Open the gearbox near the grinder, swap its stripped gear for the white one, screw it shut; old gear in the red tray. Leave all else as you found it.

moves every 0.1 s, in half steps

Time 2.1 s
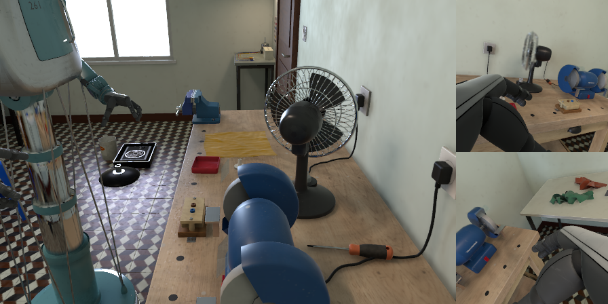C524 R398577403576554536524528407096t515488623i521606624m504606625e297536451 L406599545510554417403522503096t515512623i521394624m504394625e331544626

hold
R504500497498496500500t500506501i500494501m500494500 L506496509504498497500
R509498492492490502500t500511501i500489501m500488500 L517490523509498492500
R513496485488484502500t500511501i500488501m500488500 L529482541516496487500
R519494482485478505500t500512500i500488500m500488500 L538478558521492481500
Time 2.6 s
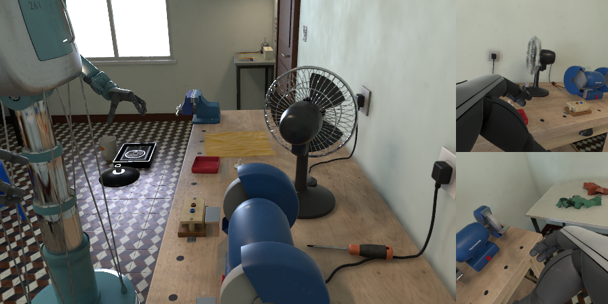C524 R400577401572557539532523408080t515499624i521594626m504595625e298534446 L411596552516560422404529503096t515512623i521394624m504394625e331543629

R522494479481474506500t500512500i500489500m500488500 L543478569522490479500
R524494477478472504500t500512500i500489500m500488500 L544478575524488479500
R524492477478472504500t500511500i500490500m500489500 L542480577524486477500
R524492477478472504500t500511500i500494500m500497500 L540480578524486477500
R524492477478472504500t500501500i500499500m500498500 L538480578522484477500
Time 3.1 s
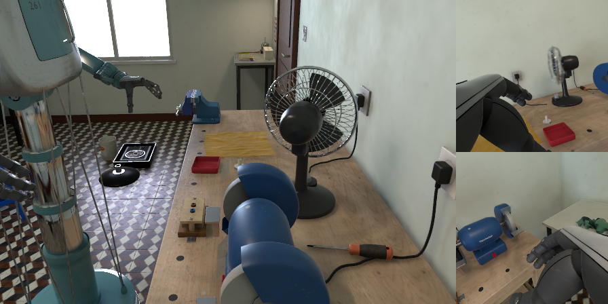C524 R405576395560567544552509415051t515514624i521580626m504581625e302527430 L422591571536569438411546501096t515512623i521394624m504394625e326540631

R524492479478472504500t500501500i500498500m500499500 L536478578522484477500
R524492479479472506500t501513498i500488498m500492499 L536474578522482477500
R524492479479472506500t500501500i500498500m500497500 L536466578522480477500
R522494479476474505500t500509499i500495499m500496499 L535462572520480478500
R521494481476474505500t499494501i500506501m500502501 L534458565518482480500
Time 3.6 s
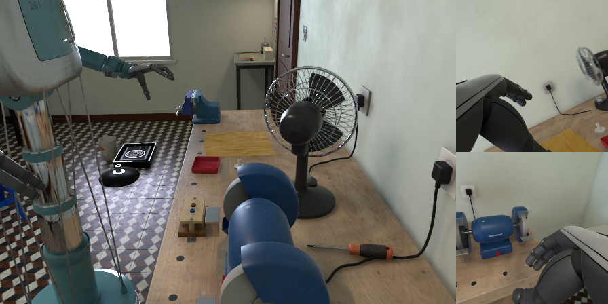C524 R412574389543580542574495433039t515521624i521574625m504576625e311523420 L434582594561569462425566498096t515512623i521394624m504394625e321540625

R521492481478472504500m500502500 L529462553515484485500
R521494481478472504500 L522472540510488490500
R519494484478474504500t500497500 L513484522507492493500
R518494486479476506500 L506492509
R512496489483480506500
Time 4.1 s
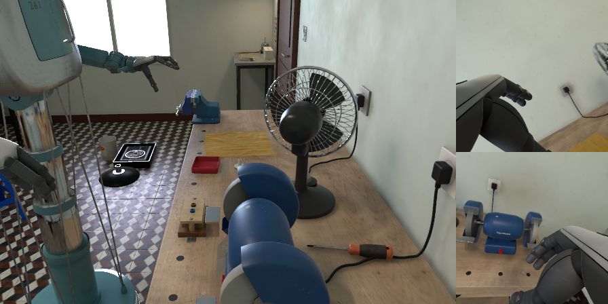C524 R416573384530589534588488455047t515516625i521578626m504578625e320520415 L438576602569567472430571497096t515512623i521394624m504394625e321542622

R508496490486484503500
R505498495492490502500
hold
hold
hold
B501498503
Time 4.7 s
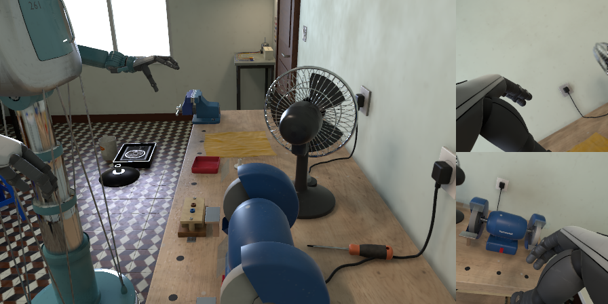C524 R417573383527591531591487461048t515515624i521578626m504578625e322519414 L438576602569567472430571497096t515512623i521394624m504394625e321542622

B503492511
B506484521
R503504495 B509476532
B513469542
L501500496 B516463551
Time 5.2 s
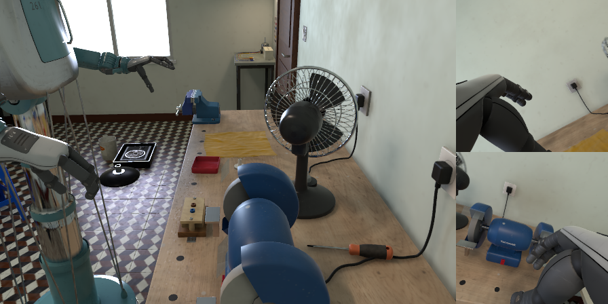C524 R438573381523591534595487472048t515515624i521578626m504578625e338520402 L434576601572567480431571489096t515512623i521394624m504394625e316542610

B518457558
B520453564
B522449569
B524447574
B524445576
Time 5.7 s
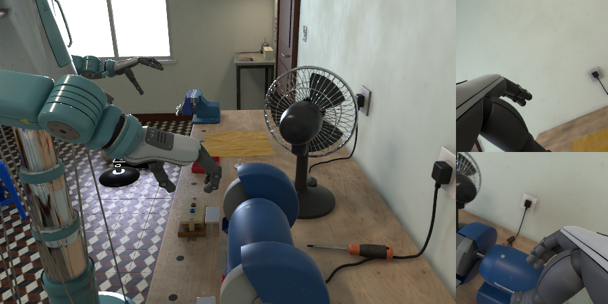C524 R487573384513591539599487498048t515515624i521578626m504578625e383519378 L424576595574567499436571471096t515512623i521394624m504394625e308542574

B525445577
B525445576
B524447574
B522449570
B520453565
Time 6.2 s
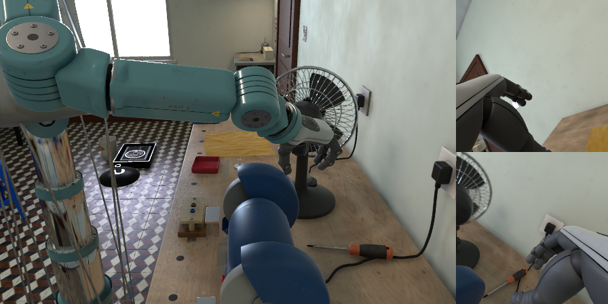C524 R537573402501591541596487526048t515515624i521578626m504578625e439519367 L417576586571567521447571454096t515512623i521394624m504394625e311542532

B518458558
B516463551
B513469542
B510476533
B506483523
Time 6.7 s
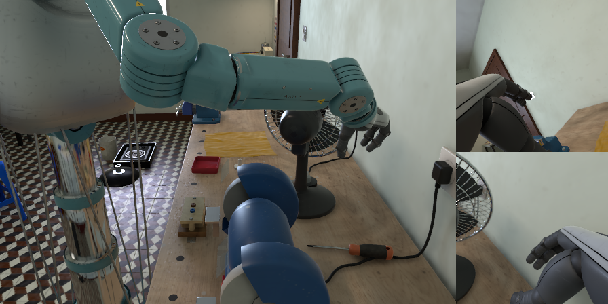C524 R563573419494591541590487542048t515515624i521578626m504578625e476519368 L414576580567567533455571446096t515512623i521394624m504394625e320542507

B503491513
hold
hold
hold
hold
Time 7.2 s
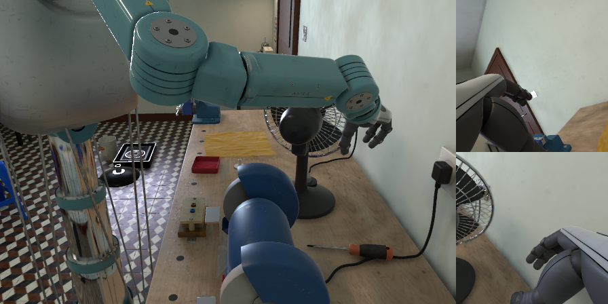C524 R564573421494591541589487543048t515515624i521578626m504578625e480519369 L413577580567567533456571445096t515512623i521394624m504394625e321542504

hold
hold
hold
hold
R500506500e497514505 L500506500e498506502
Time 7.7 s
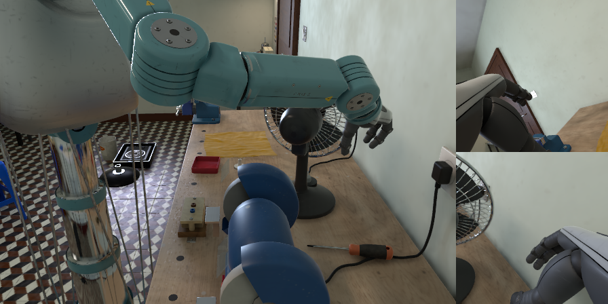C524 R565573421494591541589487543048t515515624i521578626m504578625e480520369 L413577580567567533456571445096t515512623i521394624m504394625e321542504

R500520500e494534509 L500518500e497516505
R500534500e494550511 L500534500e495530505
R500544500e495560513 L500546500e497540505
R500554500e495564515 L500554500e501544504
R500550500e496558511 L500548500e501542504
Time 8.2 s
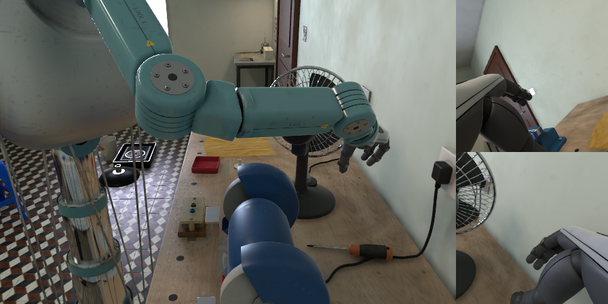C524 R565583421494591541589487543048t515515624i521578626m504578625e478533372 L413587580566567533456571445096t515512623i521394624m504394625e321550505

R500544500e498552509 L500544500e499540504
R500542500e499548506 L500542500e498540502
R500540500e499548506 L500540500e498540502
R500538500e499546504 L500538500e496538503
R500540500e499546506 L500540500e496538503
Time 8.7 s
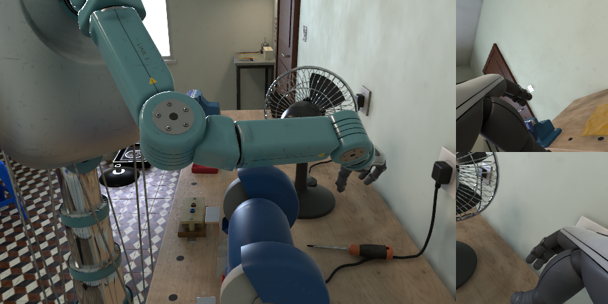C524 R565595421494591541589487543048t515515624i521578626m504578625e478546374 L413599580566567533456571445096t515512623i521394624m504394625e320561506

R500540500e499548506 L500540500e498538502
R500540500e499548506 L500540500e498538502
R500538500e499546506 L500538500e496538503
R500530500e499544504 L500530500e495536503
R500518500e498534502 L500518500e493526504
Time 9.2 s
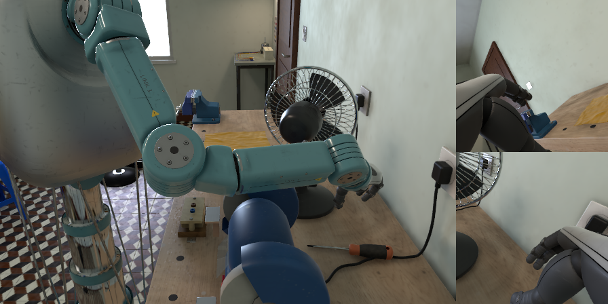C524 R565605421494591541589487543048t515515624i521578626m504578625e477559375 L413609580567567533456571445096t515512623i521394624m504394625e320571507

Re498518502 Le495510503
hold
hold
hold
hold
R504504499499494496500
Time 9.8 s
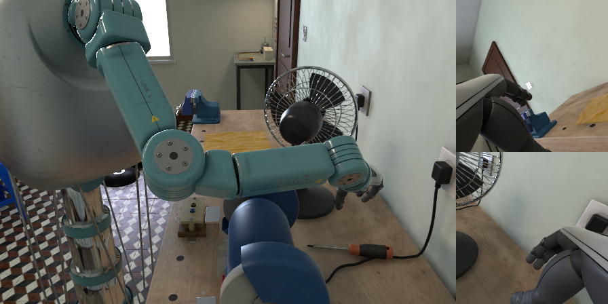C524 R565605421494591541589487543048t515515624i521578626m504578625e477561376 L413609580566567533456571445096t515512623i521394624m504394625e319572507

R508510498496488493500
R512514498494480489500
R514516497493476485500
R516516497490474482500
R514516497488474480500
